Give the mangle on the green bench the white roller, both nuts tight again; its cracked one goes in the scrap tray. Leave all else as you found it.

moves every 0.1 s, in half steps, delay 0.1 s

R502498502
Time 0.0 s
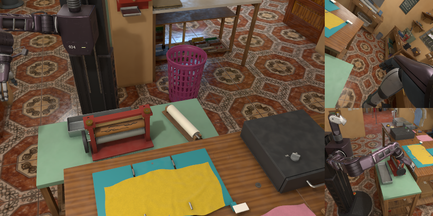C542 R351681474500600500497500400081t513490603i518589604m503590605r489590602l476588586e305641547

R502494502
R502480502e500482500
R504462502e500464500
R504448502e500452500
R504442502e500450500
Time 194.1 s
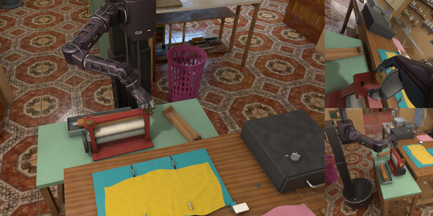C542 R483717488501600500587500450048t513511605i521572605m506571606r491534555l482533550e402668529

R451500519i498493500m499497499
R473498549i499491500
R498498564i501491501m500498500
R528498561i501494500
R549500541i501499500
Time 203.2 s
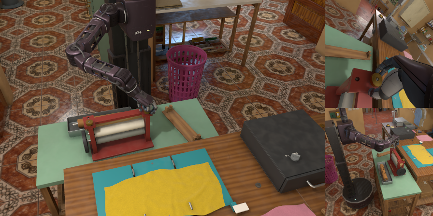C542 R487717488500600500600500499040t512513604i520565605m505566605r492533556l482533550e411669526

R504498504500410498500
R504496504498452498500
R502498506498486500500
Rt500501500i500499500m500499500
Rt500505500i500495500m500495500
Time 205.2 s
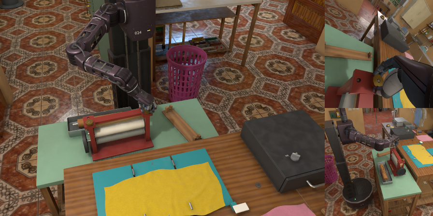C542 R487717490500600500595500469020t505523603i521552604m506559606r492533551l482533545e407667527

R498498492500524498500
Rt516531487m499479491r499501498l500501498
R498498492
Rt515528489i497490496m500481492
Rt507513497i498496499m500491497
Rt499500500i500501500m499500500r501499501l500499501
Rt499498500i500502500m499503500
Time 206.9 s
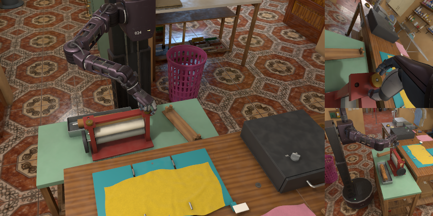C542 R487717488501600500591499459044t512511604i520568605m505568605r492534555l482532549e406666527

hold
Rl500501501
R500488502
R500458506
R498432512498504500500t500492501i500508501m500508500
R491428524498514500500
R485442536500526500500t500493500i500506500
R481460545500536500500
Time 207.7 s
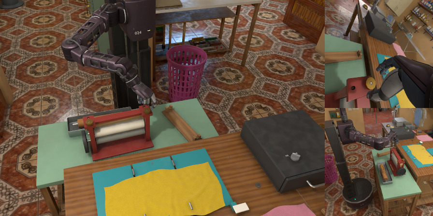C542 R486705491501600499589499454058t512504605i520575606m505575605r492534556l482533550e402661528

R481472549500540500500e472478513
R478478553500542500500e474482513
R478480555502542500500
R478480555502540500500
R481480549502538500500
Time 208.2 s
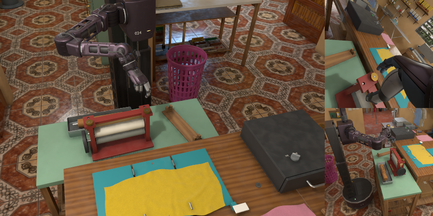C542 R480699503501600499568499426060t512503604i520575605m505576605r492534556l482533550e396657531

R483482544500534500500e498484502
R487488534500526502500e498482500
Re500484498
R500498508
hold
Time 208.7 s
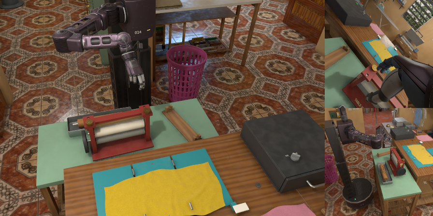C542 R476696511500600499550499414060t512503604i520575605m505576605r492534556l482533550e396654531

hold
hold
hold
hold
hold
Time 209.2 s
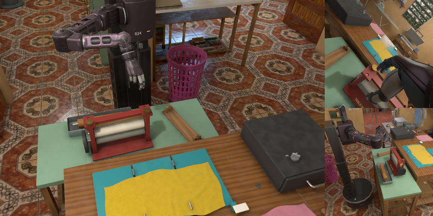C542 R476696511500600499551499414060t512503604i520575605m505576605r492534556l482533550e396654531

hold
hold
hold
hold
hold
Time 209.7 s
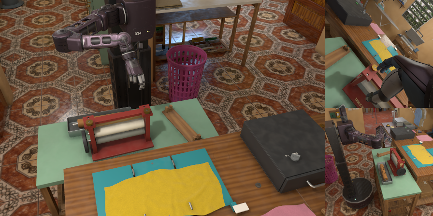C542 R476696511500600499551499414060t512503604i520575605m505576605r492534556l482533550e396654531

done
